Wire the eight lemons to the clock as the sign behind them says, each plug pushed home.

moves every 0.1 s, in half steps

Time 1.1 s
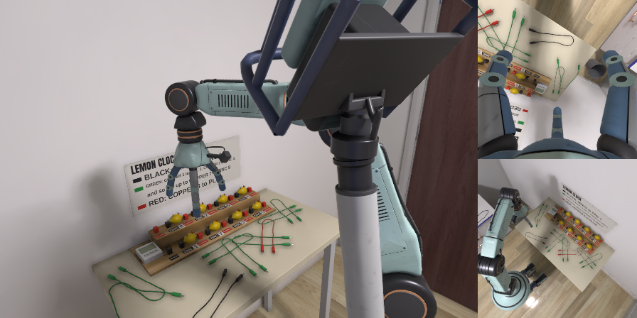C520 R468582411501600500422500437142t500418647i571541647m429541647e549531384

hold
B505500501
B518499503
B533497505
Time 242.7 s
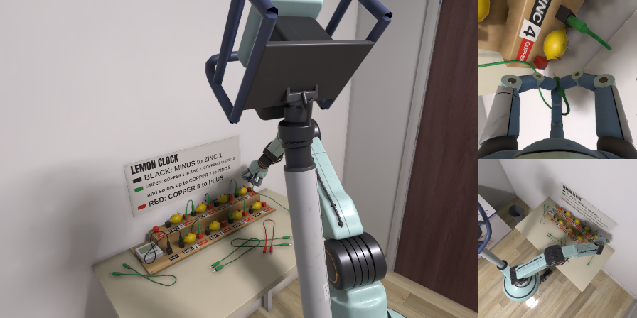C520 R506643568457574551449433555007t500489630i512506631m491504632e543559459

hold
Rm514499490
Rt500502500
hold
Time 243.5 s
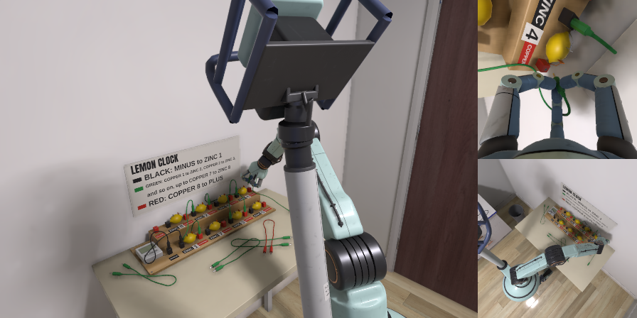C520 R506644568458577549447436556007t500489631i512506631m491505632e543560460

R499508506482494480500
R501510506482494480500i486497491
R500508504482496480500
R500506504482496482500
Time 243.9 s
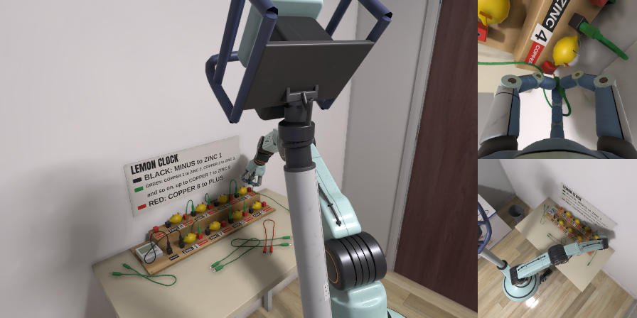C520 R506646569469588536437453562007t500489631i512506631m491505632e541567465

R500504502489498489500
hold
hold
R500500500
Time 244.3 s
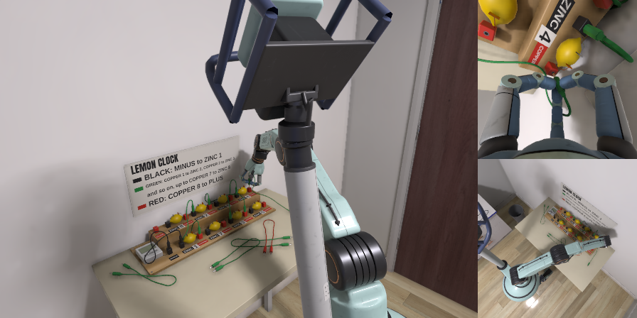C520 R506647569473591531434459563007t500489631i512506631m491505632e540571467

hold
R500502502
R500506504t500501500
R501508508
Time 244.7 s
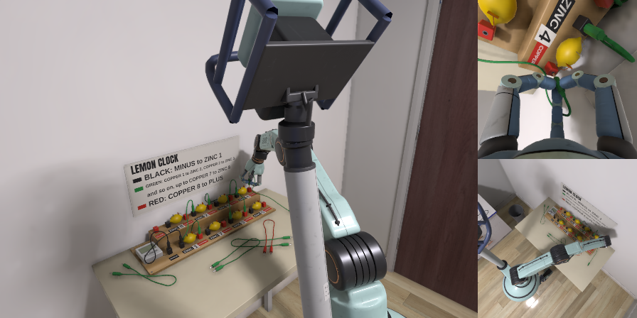C520 R506647569473591531434459563007t500489631i512506631m491505632e540571467

R499510510
R499508508
R498510504
R500510502
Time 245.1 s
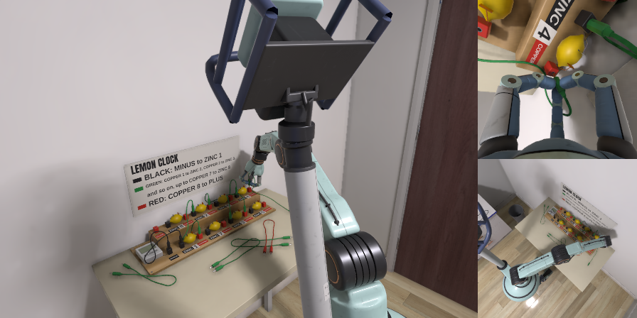C520 R506649571473591531434459563008t500488631i512506631m491505632e540574468

hold
hold
hold
R500504502502500500500i486497491
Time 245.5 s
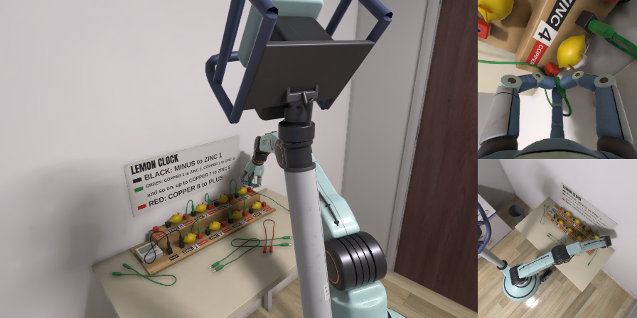C520 R506649571473591531434459563008t500488631i512506631m491505632e540574469

R500506500510500501500t500506497i481493485m521495482
R502510496517500504500t500506496i480493484m522494481
R502516496
R500524500i480493485
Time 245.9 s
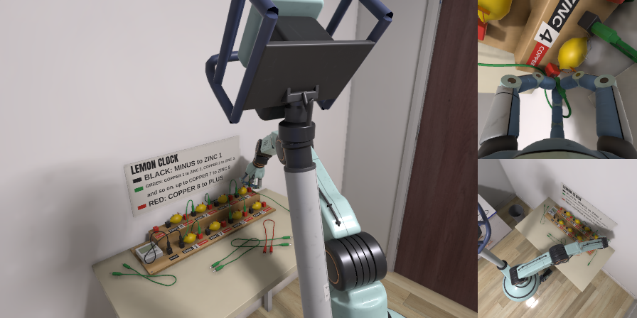C520 R506650570471588538435453560008t500488631i512507630m491505631e540569466

R500528502m520495484
R500530502i481492485m520496485
R500536502t500505499
R500536502t500509494i483489488m516490486
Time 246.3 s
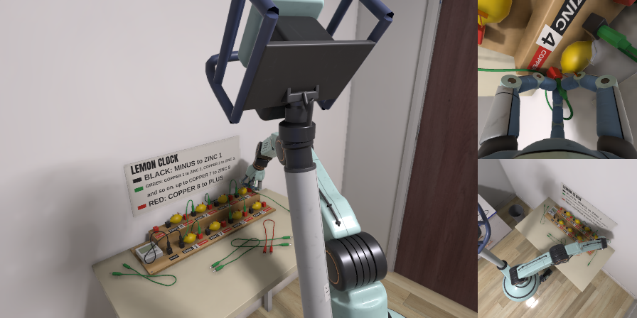C520 R506653570471588539435452559008t500490629i512509629m491506630e540570466

hold
R498534502
Rt500507496i483488489
R498532502498500498500
hold
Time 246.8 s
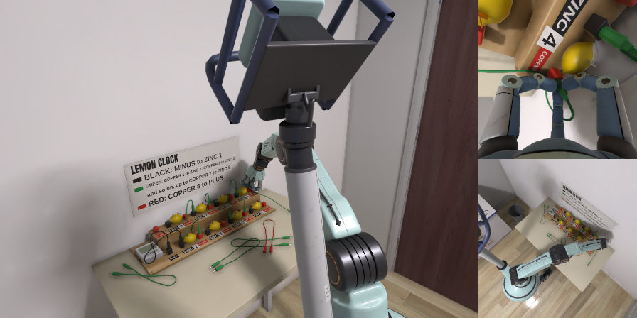C520 R506653570471587539435452559008t500491628i512509629m491507630e540570466

hold
R498522502t500505497i487491492m513492491
R498510502t500502499i495496498m505497497
R498500502t500499500i500501500m500501500
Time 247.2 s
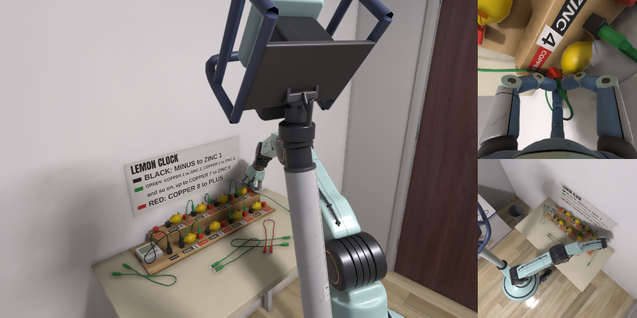C520 R506653570471588538435453560008t500490629i512508629m490506630e540570466

R500494502t500497499i502502500m498502500
R500494502t500495500i504503500m497503500
Rt500491503i506504502m492505501
Rt500492504i507504503
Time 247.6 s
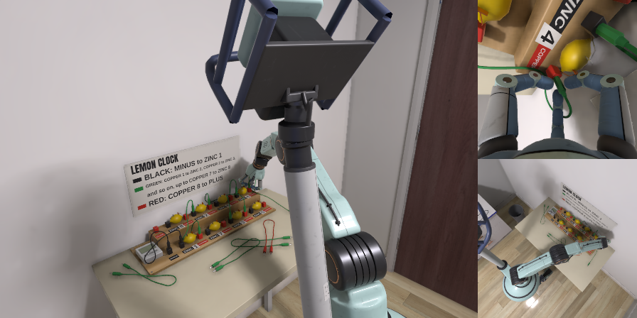C520 R506652570472588538435453560021t500483630i517512630m485510631e540569466

R500498500t500494503i503501502
Rt500497502i501499501m497501501
Rt500498501
R502492496
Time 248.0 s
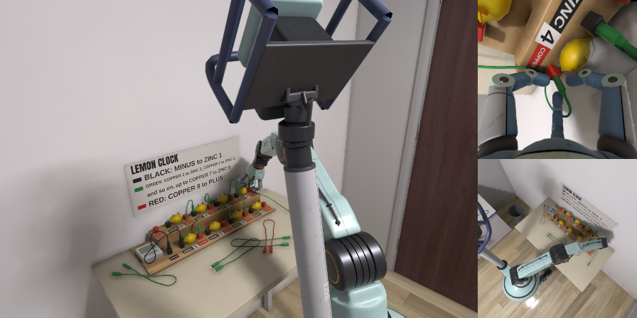C520 R506652570472588538435453560028t500479632i519512632m481511632e540569466

R507474491
R514458484
R519446476
R534450466494498497500
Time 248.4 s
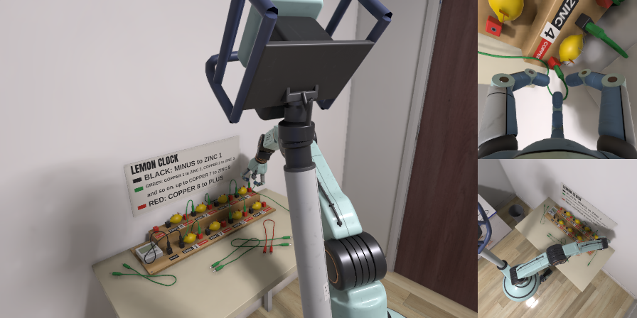C520 R510642566472588538435453560028t500478632i519511632m481511632e542563462

R555468455482496488500
R569498452469494477500
R570530458458494471500
R568554462451494463500
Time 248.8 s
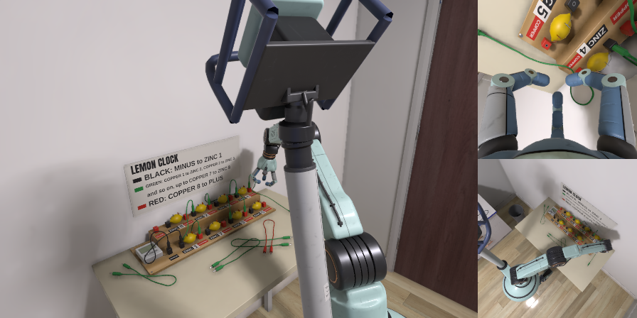C520 R524643556486598515426480565028t500478632i519511632m481511632e545562462

R566560464451496457500
R564558464453498455500
R560556465457502455500
R558556465461506456500
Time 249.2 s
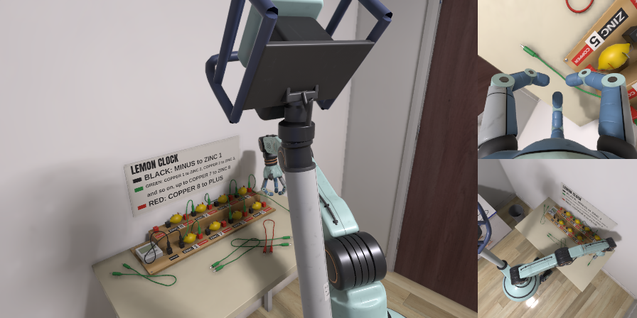C520 R539655547518597482427526564028t500478632i519511632m481511632e543581473

R553552470467508461500
R545544473474508471500
R538536478481508478500
R524524485488506485500
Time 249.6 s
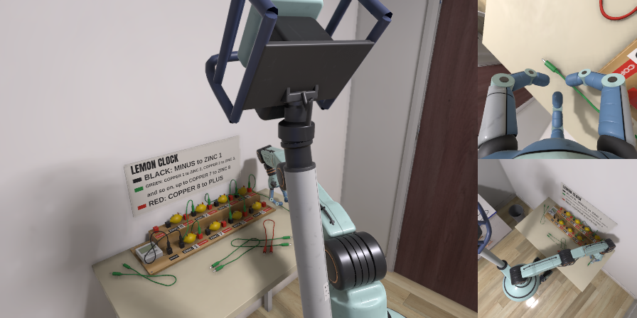C520 R549663542535587465438550561028t500478632i519511632m481511632e543599479

R511512493
hold
hold
hold
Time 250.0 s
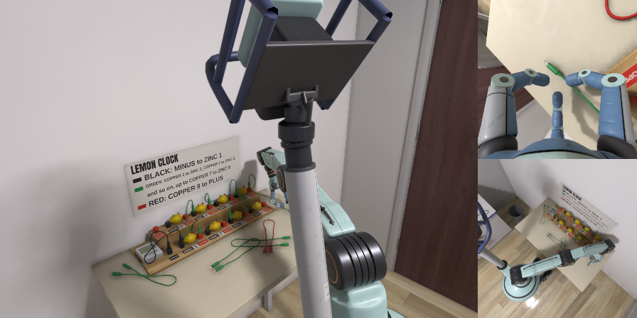C520 R550664541536586463440551561028t500478632i519511632m481511632e543601479

R511508491
R522514479498498500500
R525520473
R523526475502498500500
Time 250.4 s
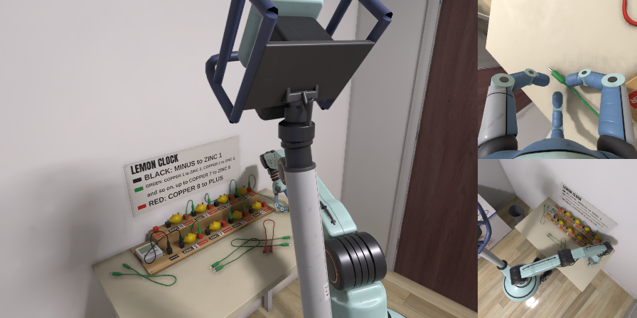C520 R554668537536586463439552560028t500478632i519511632m481511632e544593478

R516526484
R509524491
R504522498
R500516500
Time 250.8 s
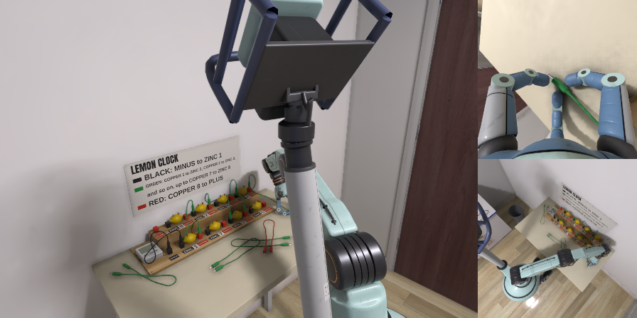C520 R556672535537586464439551560027t500478632i519510631m481510631e544590477

R500512500i500501501
Ri500502502m500502502
hold
Ri500503503
Rt500505500i496501502m503500502
Ri496500502
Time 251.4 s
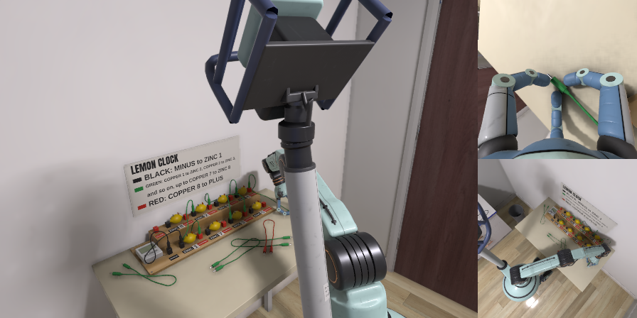C520 R556672536536586465439551561023t500480632i518508631m483508632e544590477

Rm504500501
Rt500504500i496500501m504500501
Rt500501500i496500501m504499501
Rt500498501i496500501m504499501
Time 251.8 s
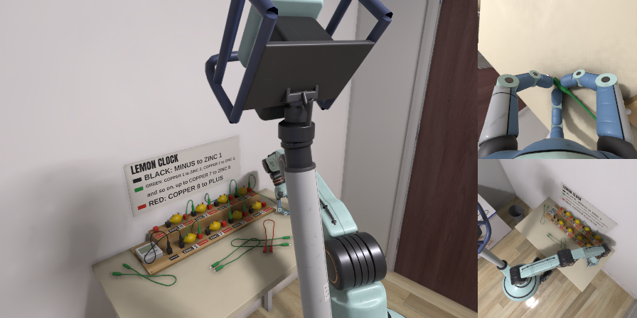C520 R556672535536586465439551561015t500484632i514506632m487506632e544590477

Ri495500501m504499501
Rt500498501i498501501m504499501
Rt500501499i498501499m502501499
Rt500506497i494499496m506498496
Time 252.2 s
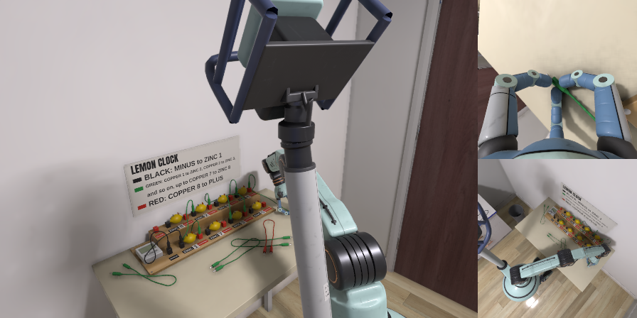C520 R556672535536586465439551561013t500482632i513504632m489504632e544590477

Rt500509495i489496492m510496492
Rt500509495i488496492m512495492
hold
hold
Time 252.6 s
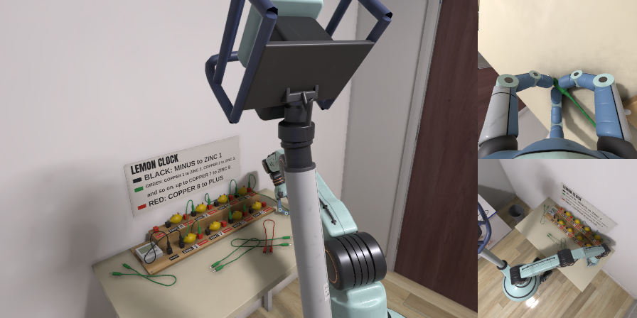C520 R556672535536586465439551561011t500484632i512504631m490504631e544590477

Rm511496493
Rt500508494
R500500498
R498486498
R496466498500500502500
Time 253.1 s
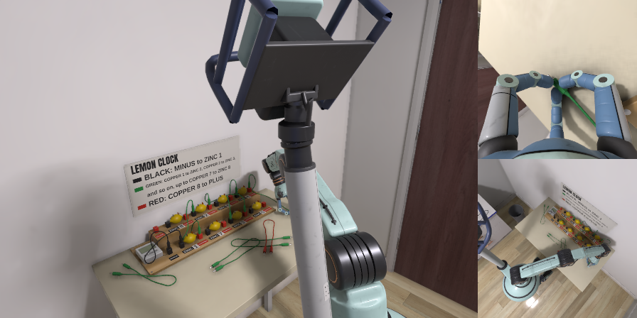C520 R556671535536586464439551560010t500484632i512505631m490504631e544589476

R492442497501498510500
R487426491503496522500
R478414482506492538500
R471406473510486551500
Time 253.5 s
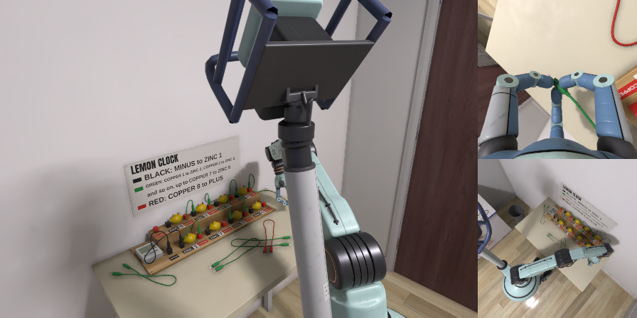C520 R552657533523592468429539559010t500485632i512505631m490505631e546575471

R464404464515484561500
R459410460520486564500
R457414463525486563500
R454422469531488561500
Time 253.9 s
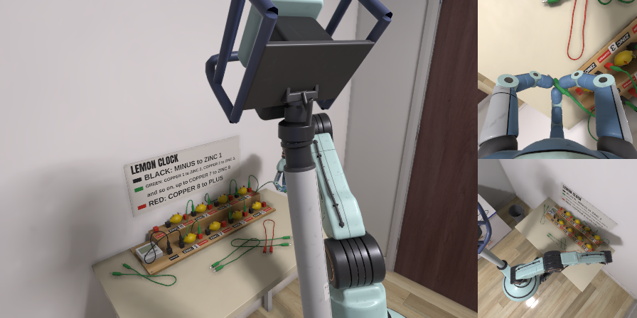C520 R542637526482597482415494552010t500485632i512505631m490505631e553551454

R441432481539490558500
R427448496545490555500
R414470518546490551500
R408496537545492543500
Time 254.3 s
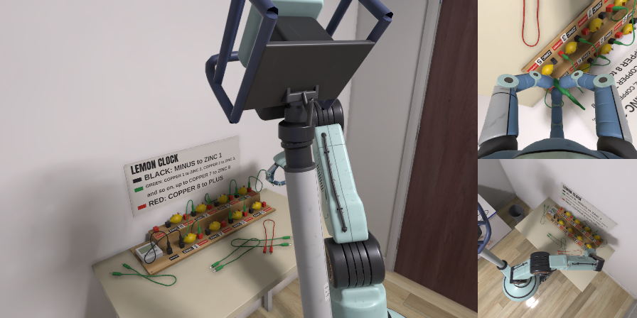C520 R526626525445583508424446536010t500485632i512505631m490505631e554540440

R409530547541498538500
R424562541531504529500
R453586526520510518500
R471598513513512511500
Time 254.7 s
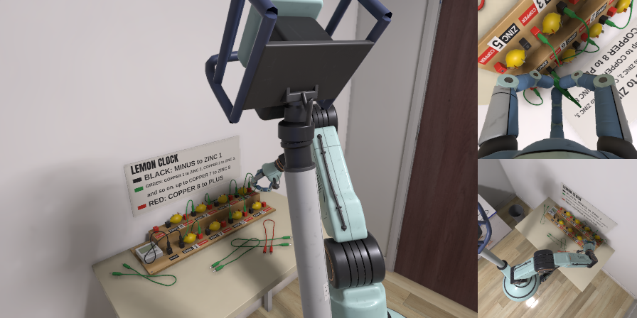C520 R510636534430566527438425522010t500485632i512505631m490505631e551545446

R485594508507510505500
R490578503502508500500
R494564503
R496542500500502500500
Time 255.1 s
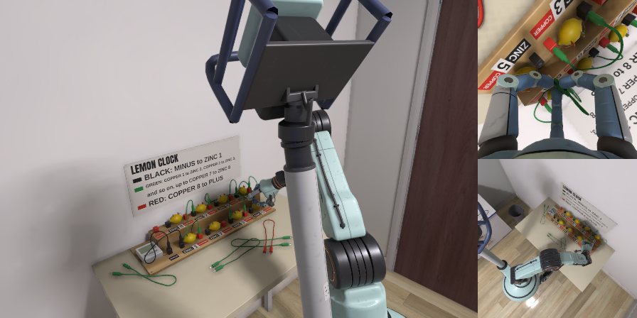C520 R507652535430564533440423523010t500485632i512505631m490505631e549551453

R498520500
hold
hold
hold
hold
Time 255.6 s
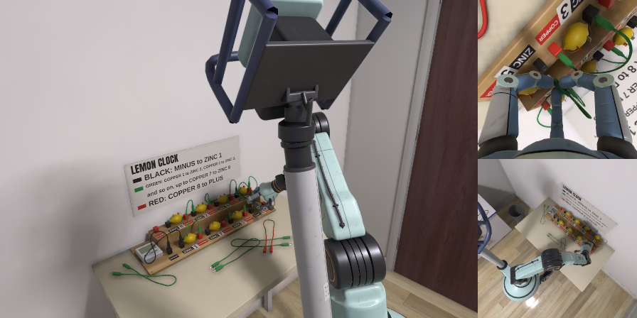C520 R507656535430564533440423523010t500485632i512505631m490505631e549553455

R498510504493506505500
R497518506487512508500
R495518507491510505500
R496512504i488496493m511497493
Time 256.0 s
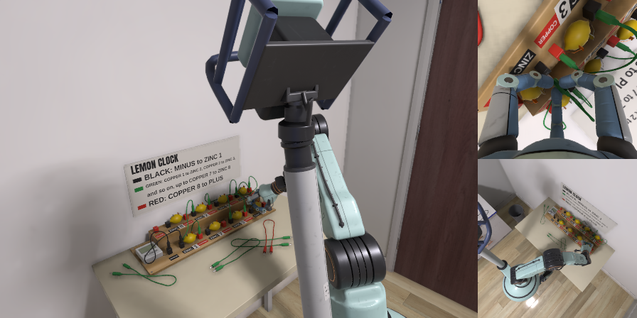C520 R506658536430563533444423530010t500485632i512505631m490505631e549555457

R496510504
R497510506
R498510504
R500508500
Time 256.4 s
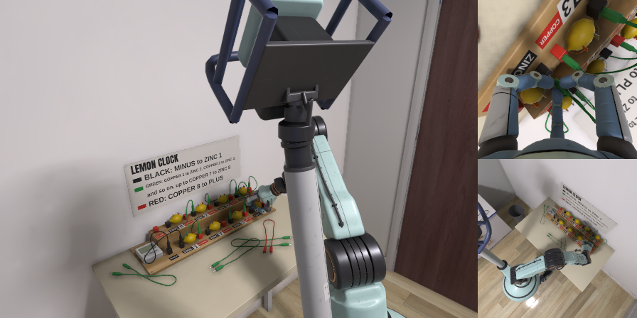C520 R506660537430563533445423531010t500486631i512506631m490506631e548556458

hold
hold
R502502498
hold
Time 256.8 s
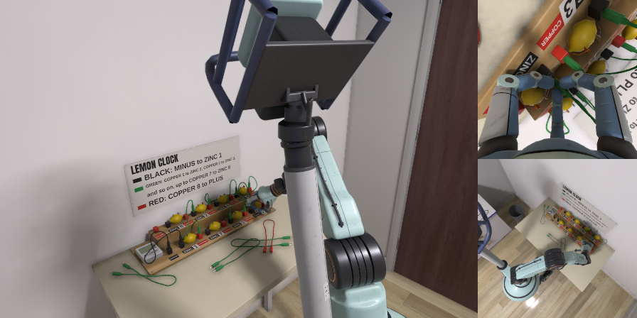C520 R505661537430563534445423531010t500486631i512506631m490506632e548557458

hold
R502504496502500504500t500508494i486494490m513493490
R503508494507500507500t500511492i482492486m517491486
R506514495i482491486
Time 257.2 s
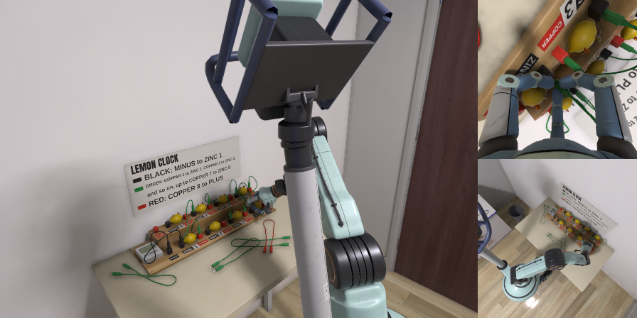C520 R506661537428560535447420529010t500486631i512506631m490506631e549557459

R504520498502500502500
R502524498
R502530498i482490485
R502536498i483489486m517488486
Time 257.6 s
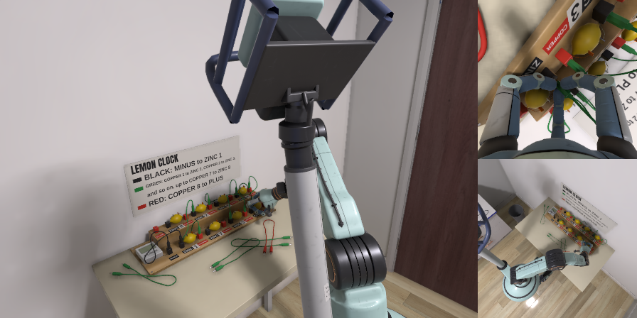C520 R506663536428559536448419527009t500491629i511508631m490509631e549559460

R500540498
R500534498
Rt500501498
R500530498
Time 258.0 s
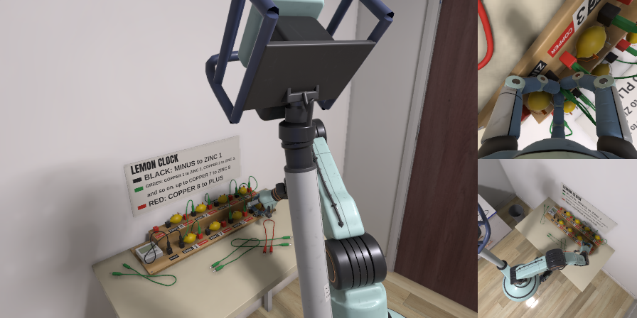C520 R506665536429561536446421528005t500496626i511508632m489509631e549559460

hold
hold
hold
hold
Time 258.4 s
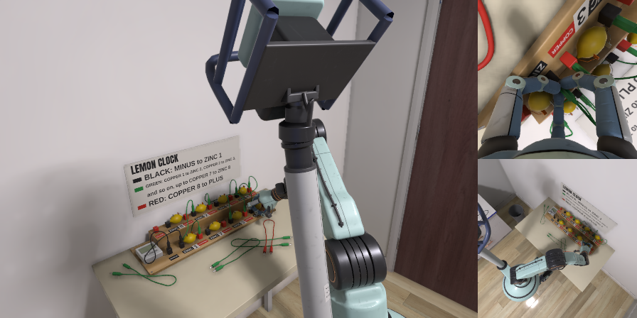C520 R506665536430561536446421528005t500496626i511507632m489509632e548559460

R500528498498500504500
R500526498498500502500
R500526498
hold
